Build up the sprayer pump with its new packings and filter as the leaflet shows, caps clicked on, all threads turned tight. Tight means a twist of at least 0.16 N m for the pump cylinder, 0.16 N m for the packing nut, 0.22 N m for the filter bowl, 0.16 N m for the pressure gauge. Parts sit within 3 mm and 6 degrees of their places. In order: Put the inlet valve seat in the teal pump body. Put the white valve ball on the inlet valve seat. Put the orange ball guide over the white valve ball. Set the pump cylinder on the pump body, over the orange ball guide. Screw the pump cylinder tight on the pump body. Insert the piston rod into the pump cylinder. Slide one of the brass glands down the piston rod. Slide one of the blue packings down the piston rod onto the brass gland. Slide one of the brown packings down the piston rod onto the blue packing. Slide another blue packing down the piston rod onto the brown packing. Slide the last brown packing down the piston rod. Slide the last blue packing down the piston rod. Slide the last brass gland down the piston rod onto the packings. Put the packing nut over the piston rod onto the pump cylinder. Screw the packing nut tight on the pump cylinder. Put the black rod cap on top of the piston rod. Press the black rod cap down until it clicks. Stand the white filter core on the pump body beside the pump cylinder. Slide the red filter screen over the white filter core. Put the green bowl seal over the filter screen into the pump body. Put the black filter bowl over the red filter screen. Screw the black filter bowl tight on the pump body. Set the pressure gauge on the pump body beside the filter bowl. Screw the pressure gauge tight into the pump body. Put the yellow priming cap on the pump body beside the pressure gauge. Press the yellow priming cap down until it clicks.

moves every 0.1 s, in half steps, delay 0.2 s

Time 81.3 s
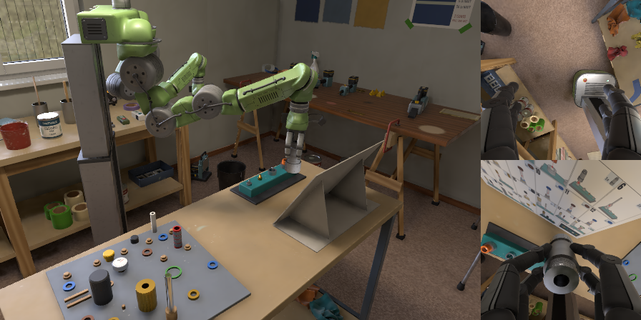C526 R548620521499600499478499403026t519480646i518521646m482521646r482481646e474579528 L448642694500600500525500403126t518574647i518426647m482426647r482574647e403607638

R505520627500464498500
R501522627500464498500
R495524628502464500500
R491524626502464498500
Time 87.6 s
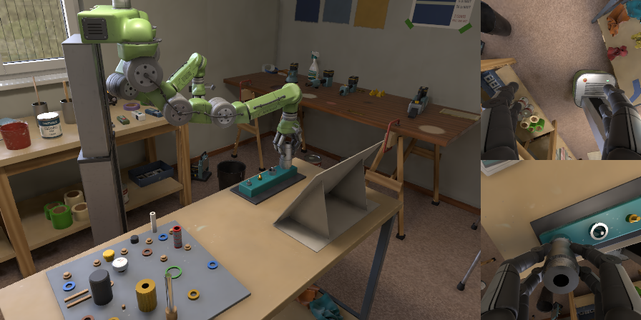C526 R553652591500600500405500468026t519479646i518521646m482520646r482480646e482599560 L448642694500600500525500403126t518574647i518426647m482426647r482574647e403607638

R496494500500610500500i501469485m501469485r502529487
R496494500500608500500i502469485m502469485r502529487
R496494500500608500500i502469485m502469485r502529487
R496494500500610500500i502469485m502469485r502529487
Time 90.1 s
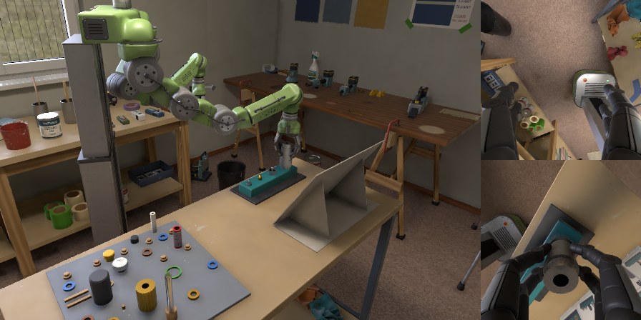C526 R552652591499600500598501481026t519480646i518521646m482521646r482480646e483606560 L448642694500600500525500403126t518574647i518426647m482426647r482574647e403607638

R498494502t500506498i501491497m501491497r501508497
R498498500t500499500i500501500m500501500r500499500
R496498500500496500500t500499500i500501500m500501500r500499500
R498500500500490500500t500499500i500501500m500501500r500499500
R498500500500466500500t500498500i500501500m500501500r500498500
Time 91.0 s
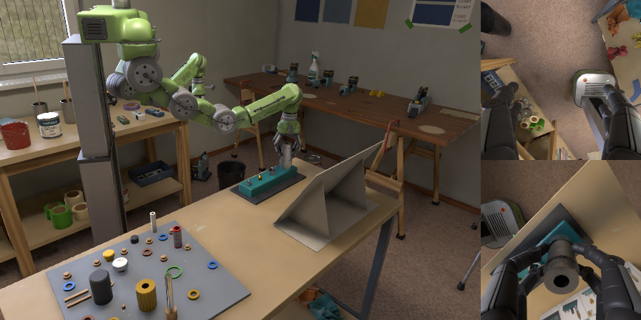C526 R552652591500600500599500513037t519474647i518526646m482526647r482474647e483606560 L448642694500600500525500403126t518574647i518426647m482426647r482574647e403607638

R498498498500390500500
R498498498500390500500m500499500
R498498498500390500500
R496498498500390500500
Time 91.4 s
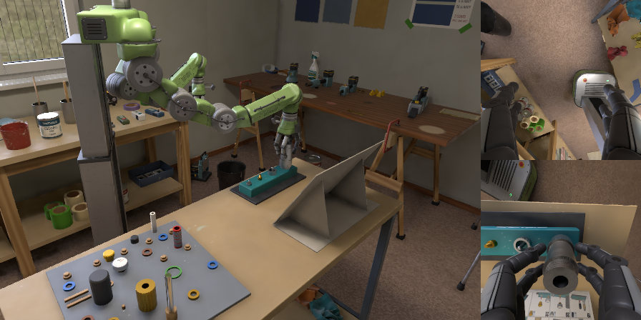C526 R552652591500600500561500579043t519470647i518529646m482530647r482470647e483605560 L448642694500600500525500403126t518574647i518426647m482426647r482574647e403607638

R496498498500390500500
R498500498500390500500
R498498498500390500500
R498498498500390500500
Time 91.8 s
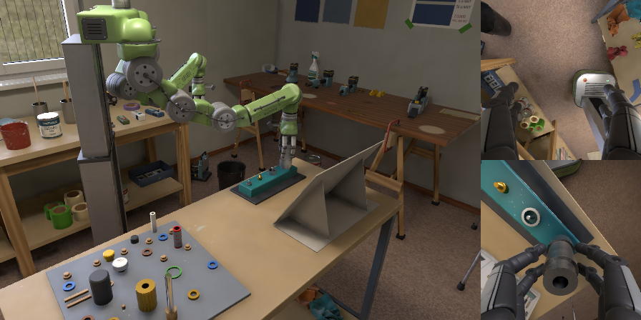C526 R552653591500600500487500599043t519470647i518529646m482530647r482470647e483604560 L448642694500600500525500403126t518574647i518426647m482426647r482574647e403607638

R498498498500392500500
R498498498500392500500
R498498498500390500500
R496498498500390500500
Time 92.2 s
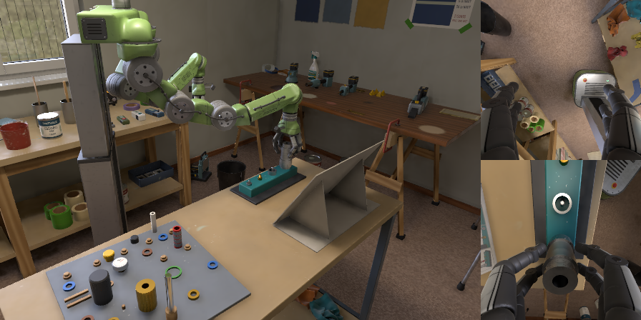C526 R552653591500600499420500560043t519470647i518529646m482530647r482470647e483602560 L448642694500600500525500403126t518574647i518426647m482426647r482574647e403607638

R496498498500390500500
R498498498500390500500
R498498498500390500500
R498498498502392500500
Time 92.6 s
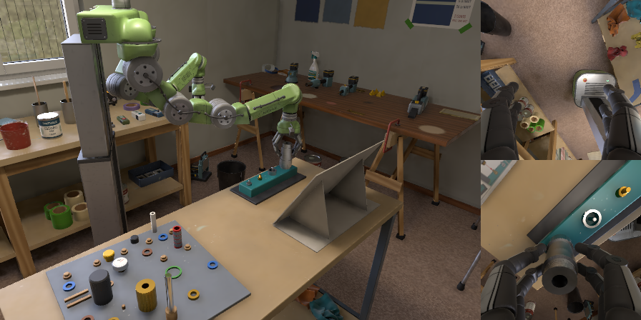C526 R552652591500600499401500484043t519470647i518529646m482530647r482470647e482600560 L448642694500600500525500403126t518574647i518426647m482426647r482574647e403607638

R498498498502392500500
R498498498500390498500
R498498498500390498500
R498498498500390500500
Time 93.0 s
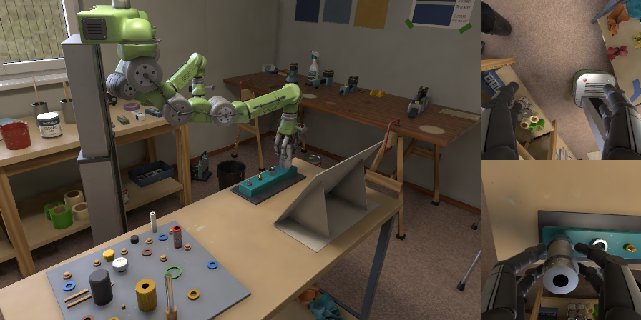C526 R552652591500600500434500425043t519470647i518529646m482530647r482470647e482598560 L448642694500600500525500403126t518574647i518426647m482426647r482574647e403607638

R498498498500392500500
R498498498500404500500
R498498498500422500500
R498498498500454500500
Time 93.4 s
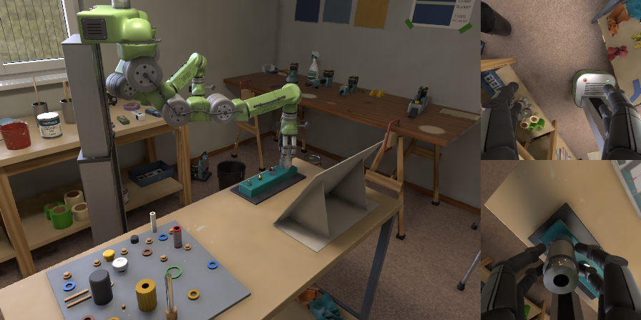C526 R552653591500600500516500401043t519470647i518529646m482530647r482470647e482595560 L448642694500600500525500403126t518574647i518426647m482426647r482574647e403607638

R498498498500482500500
hold
R498498498
hold
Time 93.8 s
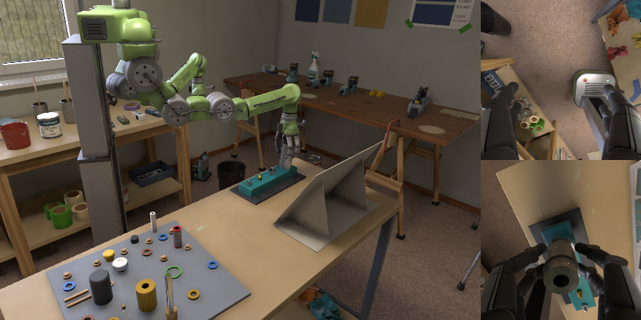C526 R552652591500600500544500410043t519470647i518529646m482530647r482470647e481594560 L448642694500600500525500403126t518574647i518426647m482426647r482574647e403607638

hold
hold
R498500498
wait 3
Rt500506500i500495500m500494500r500506500
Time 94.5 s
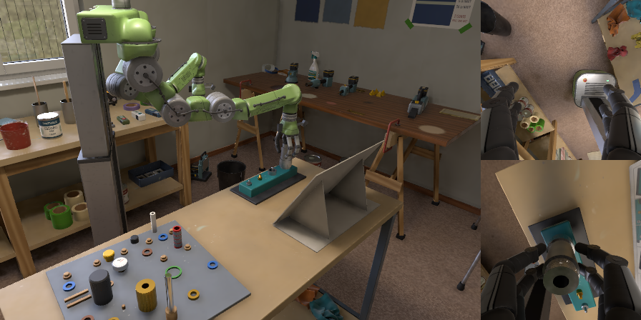C526 R552653591500600500543500410043t519470647i518529646m482530647r482470647e482594560 L448642694500600500525500403126t518574647i518426647m482426647r482574647e403607638

Rt500512500i500489500m500489500r500512500
Rt500509500i500492500m500492500r500509500
Rt500504499i500494499m500494499r500507499
Rt500506497i500489496m500490496r500510496
Rt499509496i500485495m500486495r500514495
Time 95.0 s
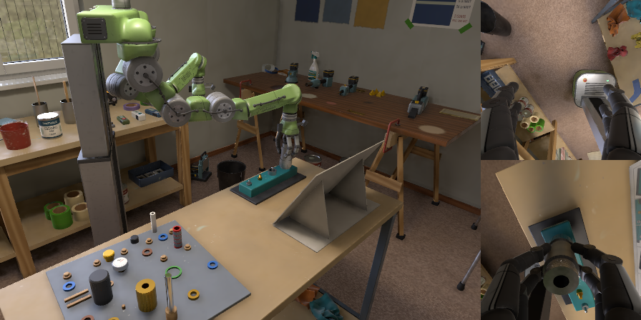C526 R552653591500600500543500410030t519478647i518524647m482523647r482477647e482594560 L448642694500600500525500403126t518574647i518426647m482426647r482574647e403607638

R498498498500516500500
R498496498500546500500t500507498i500489497m500491498r500510497
R498496498500576500500i500490497
R498498498500596498500m500491497
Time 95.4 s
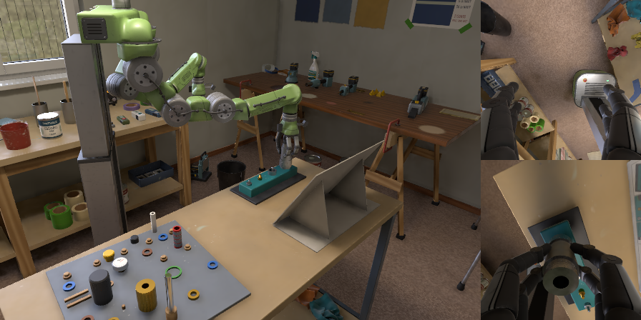C526 R552653591500600500536500407027t519479646i518522646m482521646r482478646e482594560 L448642694500600500525500403126t518574647i518426647m482426647r482574647e403607638

R498498498500604498500i500489497m500490497
R498498498500608500500t499508497i500487496m500488496r500513496
R498498498500610500500t499510497i500485495m500487496r500514495
R498498498500610500500t499510496m500486495r500515494
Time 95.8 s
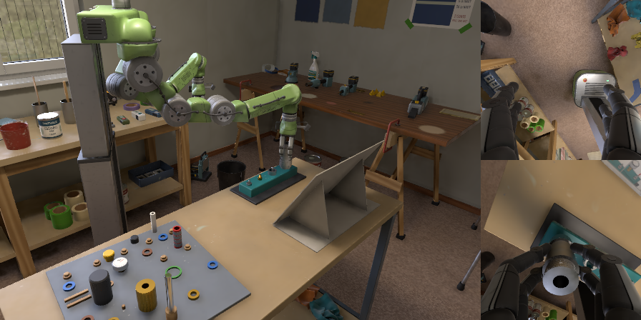C526 R552653591501600500477500403028t519479646i518522646m482521646r482478646e482597560 L448642694500600500525500403126t518574647i518426647m482426647r482574647e403607638

R498496498500608500500i500485495
R498496498500610500500r500515495
R496496498500610498500
R496496498500610498500
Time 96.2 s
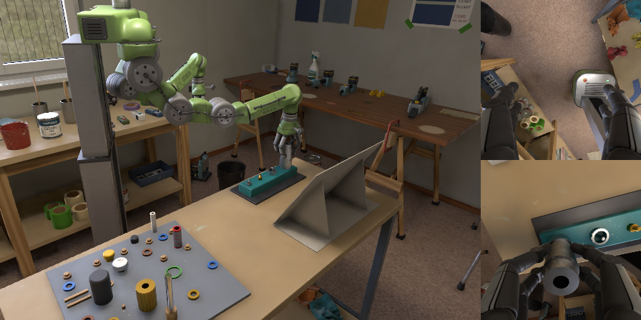C526 R553653591500600499410500456027t519479646i518522646m482521646r482479646e482599560 L448642694500600500525500403126t518574647i518426647m482426647r482574647e403607638

R496496498500608500500
R498496498500608500500
R498496498500608500500
R496496498500610500500
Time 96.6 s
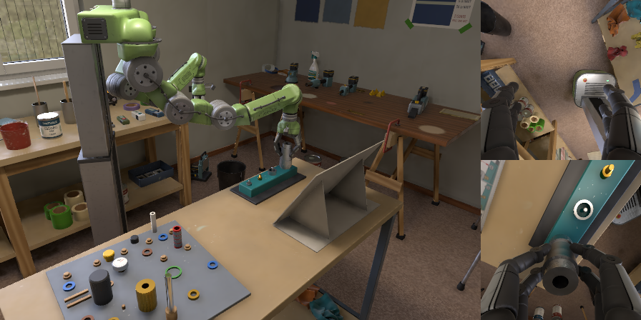C526 R553653591500600499406500534027t519479646i518522646m482520646r482479646e482602560 L448642694500600500525500403126t518574647i518426647m482426647r482574647e403607638

R496496498500610500500
R496496498500610500500
R496496498500608500500
R496496498500608500500
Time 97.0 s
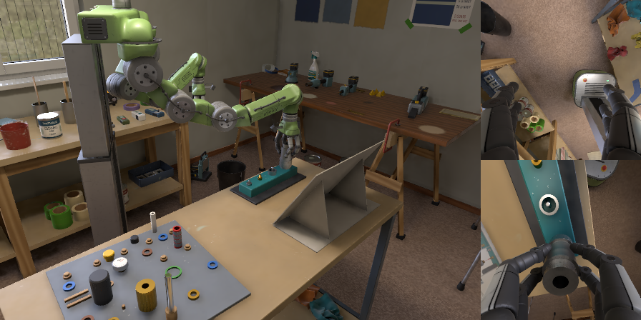C526 R553653591499600500449500586027t519479646i518522646m482520646r482479646e483603560 L448642694500600500525500403126t518574647i518426647m482426647r482574647e403607638

R496496498500610500500
R496496498500610500500
R496496498500610500500
R496496498500608500500
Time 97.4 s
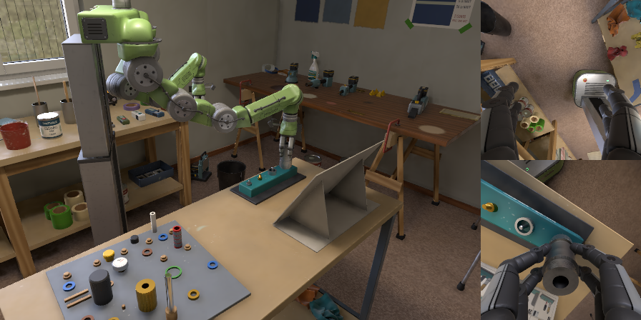C526 R553653591499600500535500594027t519479646i518522646m482521646r482479646e483605560 L448642694500600500525500403126t518574647i518426647m482426647r482574647e403607638

R496496498500608500500
R496496498500610500500
R496496498500602500500
R496496498500590500500
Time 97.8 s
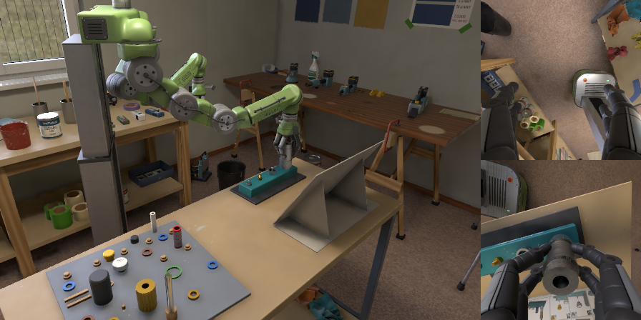C526 R553653591500600500591500541027t519479646i518522646m482521646r482479646e483606560 L448642694500600500525500403126t518574647i518426647m482426647r482574647e403607638

R496496500500564500500
R496496500500530500500
R496496498500508500500t500508498i500487496m500489497r500512496
Rt500509497i500485495m500488496r500514495
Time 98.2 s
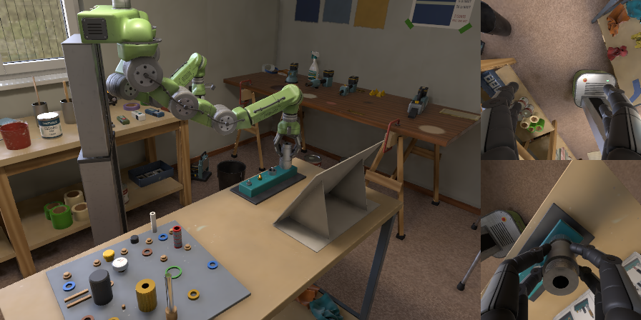C526 R553653591500600500599500489027t519479646i518522646m482521646r482479646e483606560 L448642694500600500525500403126t518574647i518426647m482426647r482574647e403607638

Rt500510497m499487496r499515495
Rt500505499i500492498m500493498r500508498
R498496500500498500500t499500500i500499500m500499500r500500501
Rt500499500i500501500m500501500r500499500
R496498498500498500500t500498500i500501500m500502500r500499500
R496498498500480500500t500498499i500502499m500502499r500498499
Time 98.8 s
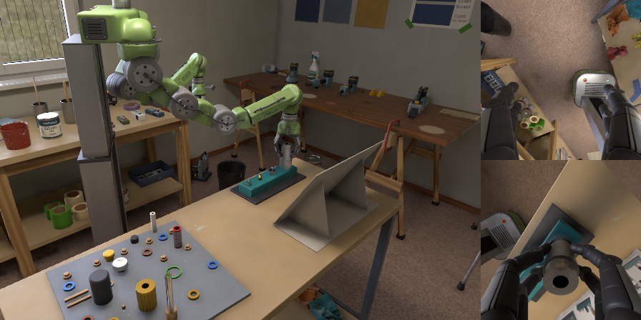C526 R553653591500600500599500486028t519478646i518522646m482521646r482478647e483606560 L448642694500600500525500403126t518574647i518426647m482426647r482574647e403607638

R498498498500452500500t500497500i500502500m500502500r500497500
R498498500500424500500t500495500i500505500m500506500r500494500
R498498498502404500500m500507500r500495500
R498498498500394500500t500497500m500506500
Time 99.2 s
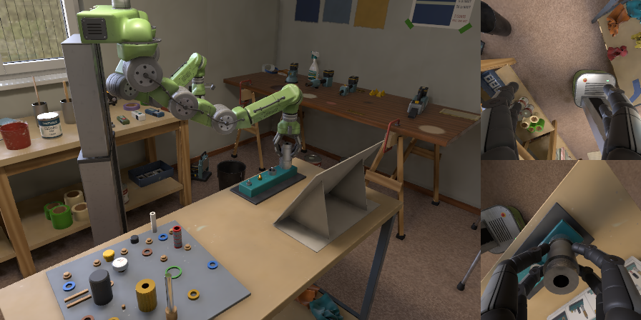C526 R552653591500600500600500502034t519476646i518525646m482524646r482475647e483606560 L448642694500600500525500403126t518574647i518426647m482426647r482574647e403607638

R498498496500390500500t500498500m500502500
R498498498500390500500
R498498498500390500500
R498498500500390500500
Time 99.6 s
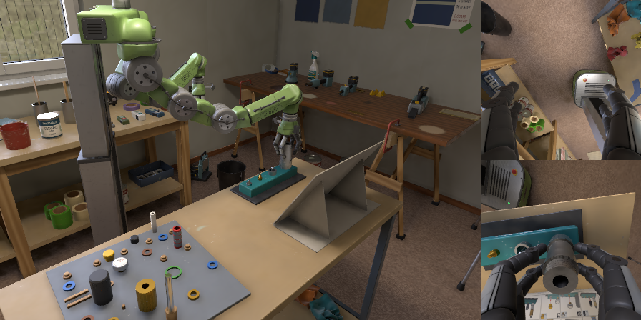C526 R553653591500600500573500569042t519471646i518529646m482530646r482471647e483605560 L448642694500600500525500403126t518574647i518426647m482426647r482574647e403607638

R496498498500390500500
R496498498500390500500
R498500498500390500500
R498498498500390500500
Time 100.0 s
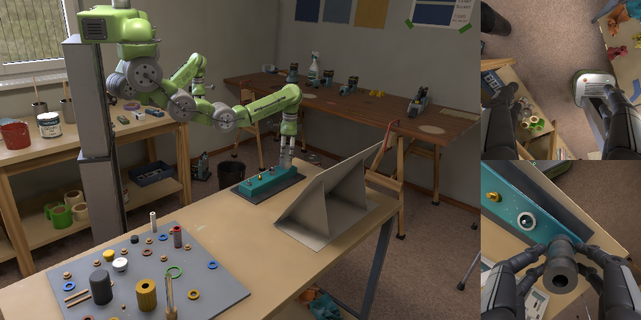C526 R553653591500600500501500600043t519471646i518529646m482530646r482471647e483604560 L448642694500600500525500403126t518574647i518426647m482426647r482574647e403607638

R498498498500390500500
R498498498500390500500
R498498498500390500500
R496498498500390500500
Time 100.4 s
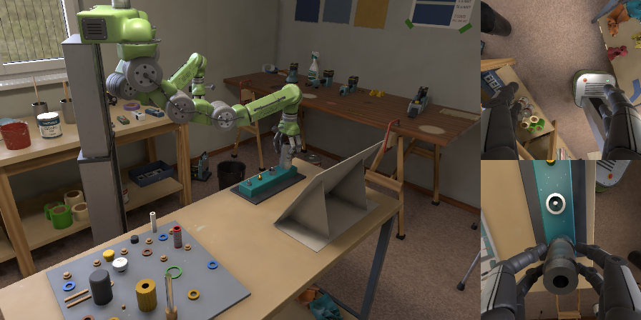C526 R552653591500600499429500571043t519471646i518529646m482530646r482471647e483603560 L448642694500600500525500403126t518574647i518426647m482426647r482574647e403607638

R498498498500390500500
R498498498500392500500
R498498498500390500500
R498498498500390500500
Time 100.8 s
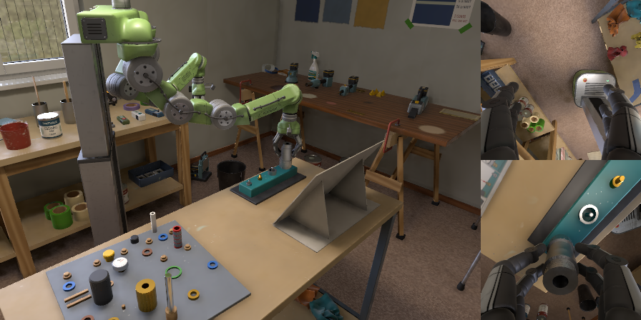C526 R552653591500600499400500499043t519471646i518529646m482530646r482471647e482601560 L448642694500600500525500403126t518574647i518426647m482426647r482574647e403607638

R496498498502390500500
R498498498502390500500
R498498498500390500500
R498498498500390500500
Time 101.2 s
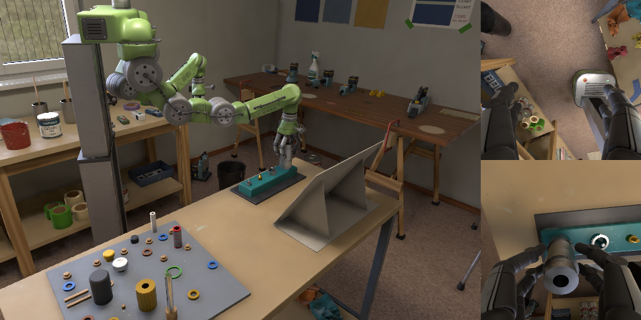C526 R552653591500600500431500428043t519471646i518529646m482530646r482471647e482599560 L448642694500600500525500403126t518574647i518426647m482426647r482574647e403607638

R498500498500390500500
R498500498500398500500
R496498498500410500500
R496498498502436500500
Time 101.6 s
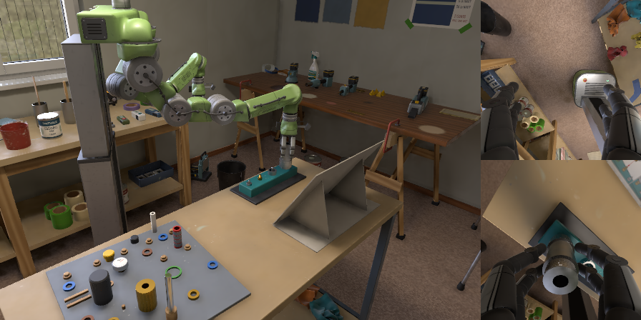C526 R553653591500600500504500400043t519471646i518529646m482530646r482471647e482596560 L448642694500600500525500403126t518574647i518426647m482426647r482574647e403607638

R498498498502470500500
hold
R498498500500500498500
hold
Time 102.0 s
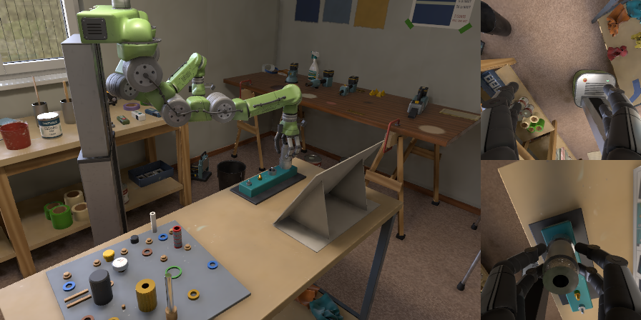C526 R552653591500600500548500412043t519471646i518529646m482530646r482471647e482594560 L448642694500600500525500403126t518574647i518426647m482426647r482574647e403607638

R498498498
Rt500505500i500495500m500495500r500506500
Rt500511500i500489500m500490500r500511500
Rt500511500i500489500m500489500r500511500
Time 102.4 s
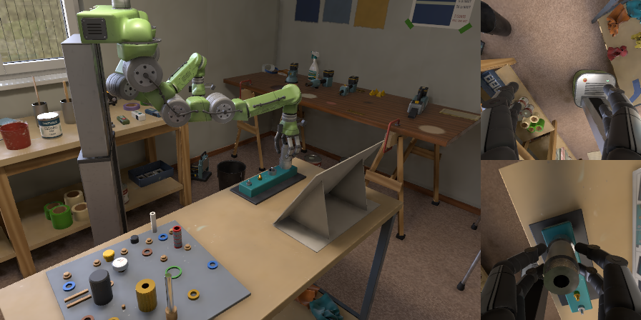C526 R552653591501600500549500413043t519471646i518529646m482530646r482471647e481595560 L448642694500600500525500403126t518574647i518426647m482426647r482574647e403607638

Rt500502499i500496499m500496499r500504499
Rt500504498i500491497m500493498r500509497
Rt500508497i500487495m500488496r500513495
R498498498500516500500t500506498i500490497m500491497r500510496
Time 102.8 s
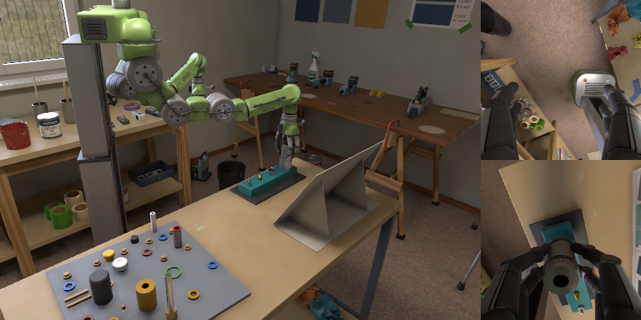C526 R552653591501600500548500413028t519478647i518523647m482522647r482478647e481595560 L448642694500600500525500403126t518574647i518426647m482426647r482574647e403607638

R498498498500546500500
R498498498500576500500m500493498
R498496498500596500500
R498496498500606500500t499506498m500492497r500510497
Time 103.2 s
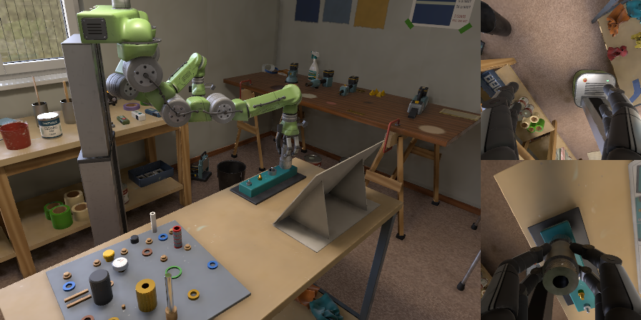C526 R553653591500600500535500406027t519479646i518521646m482521646r482479646e481595560 L448642694500600500525500403126t518574647i518426647m482426647r482574647e403607638

R498498500500610500500t499507498i500489496m500490497r500512496
R498498498500610500500t500508497i500487495m500488496r500514495
R498496498500610500500t500509497i500486495m500487496r500514495
R498496498500612500500
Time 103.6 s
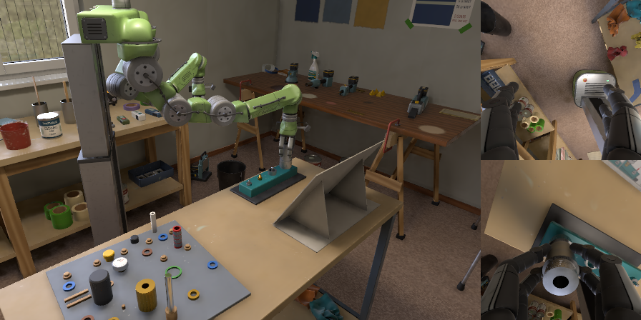C526 R553653591500600500463500407027t518479646i518521646m482521646r482479646e482598560 L448642694500600500525500403126t518574647i518426647m482426647r482574647e403607638

R498496498500612500500m500488496
R498496498500610500500
R498496498500610500500
R498496498500610500500
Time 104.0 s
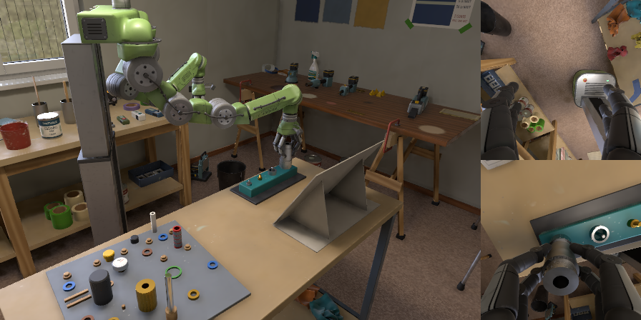C526 R552653591500600500412500453026t519479646i518521646m482521646r482479646e482600560 L448642694500600500525500403126t518574647i518426647m482426647r482574647e403607638

R498496498500610500500
R498496498500610500500
R498496498498612500500
R498496498500612500500
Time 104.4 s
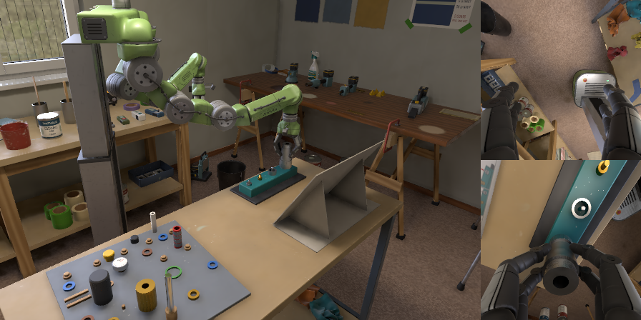C526 R553653591500600500408500540026t519479646i518521646m482521646r482479646e483602560 L448642694500600500525500403126t518574647i518426647m482426647r482574647e403607638

R496496498500610500500
R496496498500610500500
R498496498500610500500
R496496498500610500500
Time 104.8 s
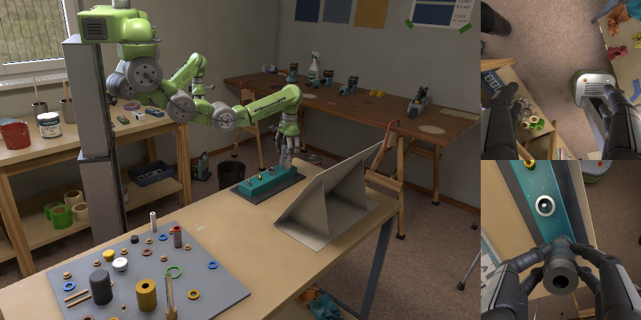C526 R553653591499600500465500594026t519479646i518521646m482521646r482479646e483604560 L448642694500600500525500403126t518574647i518426647m482426647r482574647e403607638

R496496498500610500500
R498496498500610500500
R496496498500610500500
R496496498500612500500
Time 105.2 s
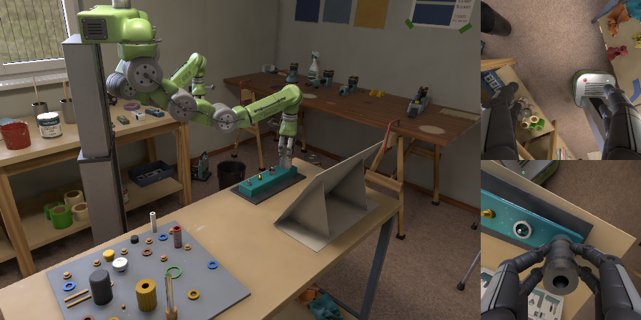C526 R553654591499600500543500590026t519479646i518521646m482521646r482479646e483605560 L448642694500600500525500403126t518574647i518426647m482426647r482574647e403607638

R496496498500612500500
R496496498500604500500
R496496498500590500500
R496496498500564498500
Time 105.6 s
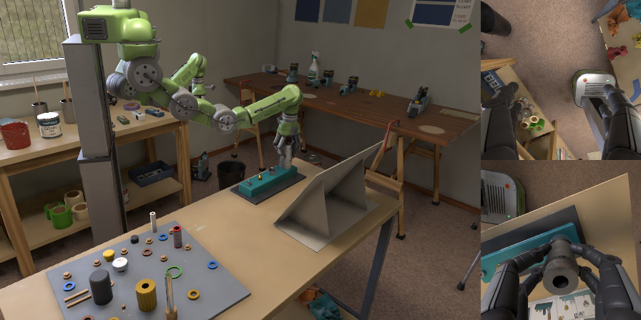C526 R553654591499600500595501532026t519479646i518521646m482521646r482479646e483606560 L448642694500600500525500403126t518574647i518426647m482426647r482574647e403607638

R498496498500530498500
R498496498500508500500t500507498i500489497m500490497r500511497
Rt500505499i500492498m500493498r500509498
hold
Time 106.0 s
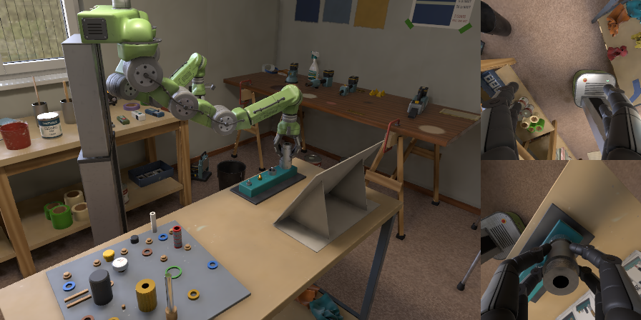C526 R553654591500600500599500485026t519479646i518521646m482521646r482479646e483607560 L448642694500600500525500403126t518574647i518426647m482426647r482574647e403607638

Rt500503499i500496499m500496499r500505499
R496496498500498500500t500500499i500499500m500499500r500501500
Rt500499500i500501500m500501500r500500499
R496498498500498500500t500499500i500501500m500501500r500499500
R496498498500480500500t500498500i500502499m500502499r500498499
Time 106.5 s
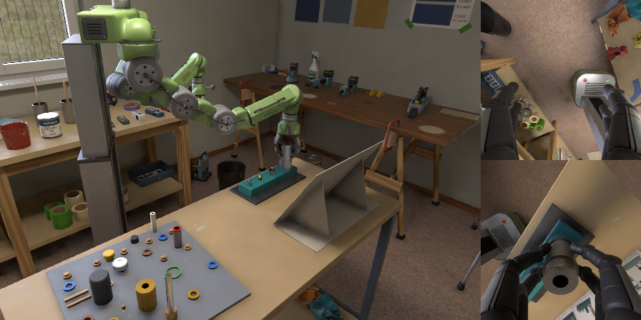C526 R553653591500600500599500485027t519478646i518522646m482521646r482478646e483606560 L448642694500600500525500403126t518574647i518426647m482426647r482574647e403607638

R498498498500452500500t500497500i500502500m500503500r500497500
R498498500500424500500t499494500i500505500m500506500r500494500
R498498500500404500500i500505500m500507500
R498498498500394500500i500504500m500505500
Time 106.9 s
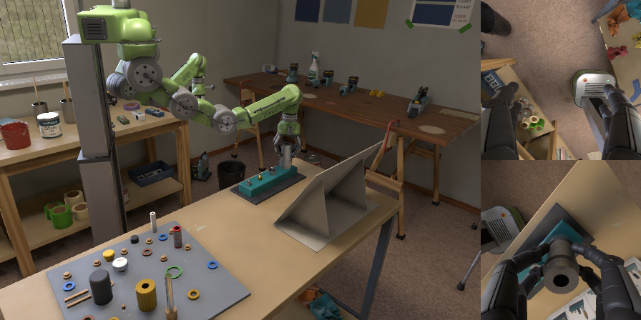C526 R552653591500600500600500496032t519476646i518524646m482523646r482477646e483606560 L448642694500600500525500403126t518574647i518426647m482426647r482574647e403607638

R498500498500390500500m500502500
R498498498500390500500
R496498498500390500500
R496498498500390500500
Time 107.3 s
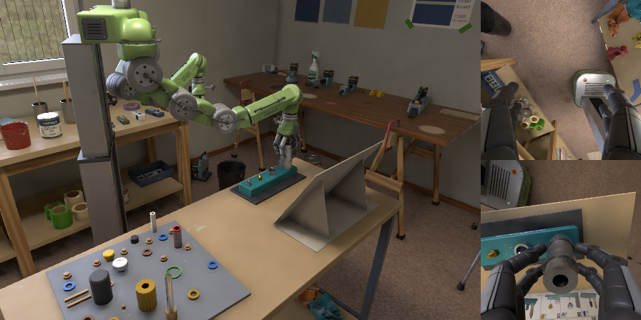C526 R553653591500600500573500568042t518471646i518529646m482530646r482471646e483605560 L448642694500600500525500403126t518574647i518426647m482426647r482574647e403607638

R498498498500390500500
R498498498500390500500m500500501
R498500498500392500500t500499501
R498498498500390500500
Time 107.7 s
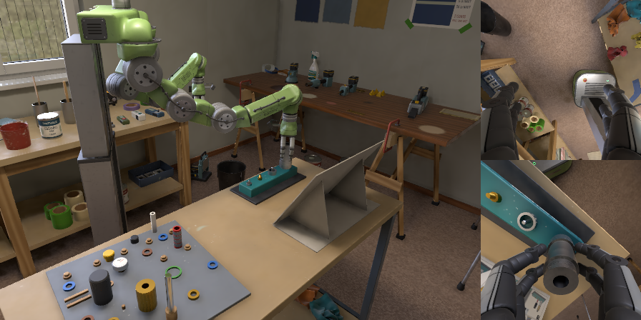C526 R553653591500600500502500600042t518471646i518529646m482530646r482471646e483604560 L448642694500600500525500403126t518574647i518426647m482426647r482574647e403607638

R498498498500390500500
R496498498500390500500
R496498498500390500500
R498498498500390500500
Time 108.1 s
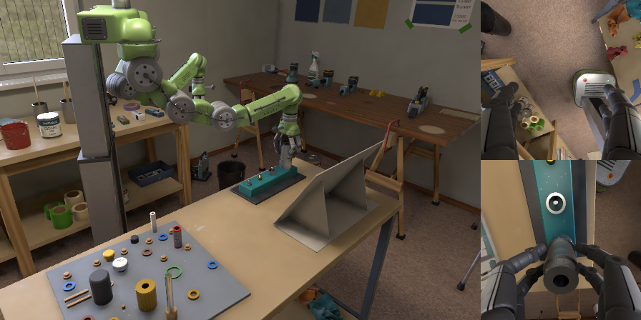C526 R553653591500600500430500571043t518470647i518529646m482530647r482471646e483603560 L448642694500600500525500403126t518574647i518426647m482426647r482574647e403607638

R498498498500390500500
R498498498500392500500
R498498498500392500500
R498498498500390500500
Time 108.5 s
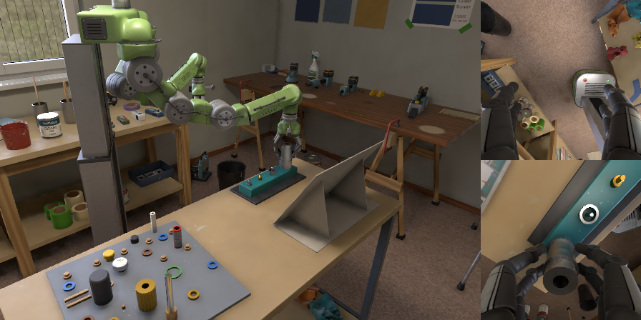C526 R552653591500600499400500499043t518470647i518529646m482530647r482471646e482601560 L448642694500600500525500403126t518574647i518426647m482426647r482574647e403607638

R498498498500390500500
R498498498500390500500
R498498500502390500500
R496498500502390500500
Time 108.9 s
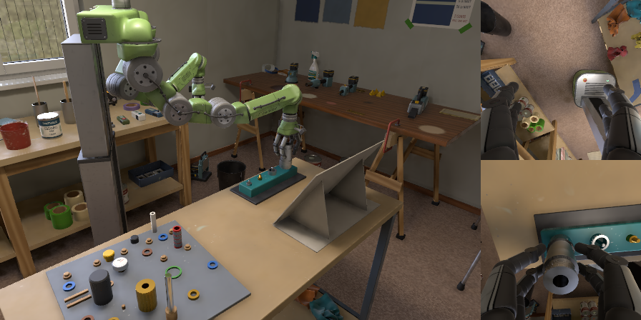C526 R553653591500600499430500428043t518470647i518529646m482530647r482471646e482599560 L448642694500600500525500403126t518574647i518426647m482426647r482574647e403607638

R498500498500390500500
R498500498500398500500
R498498498500410500500
R496498496500436500500
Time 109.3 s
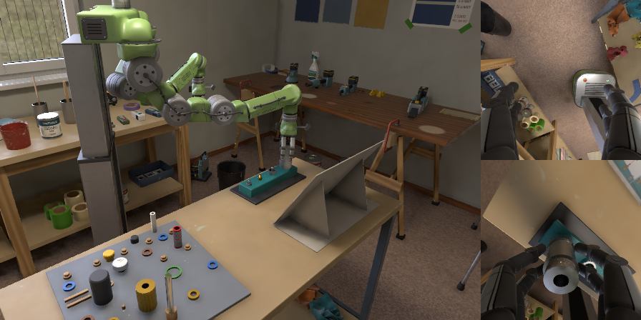C526 R552654591500600500503500400043t518470647i518529646m482530647r482471646e482596560 L448642694500600500525500403126t518574647i518426647m482426647r482574647e403607638

R498498498500470498500
hold
R498498498502500500500
hold
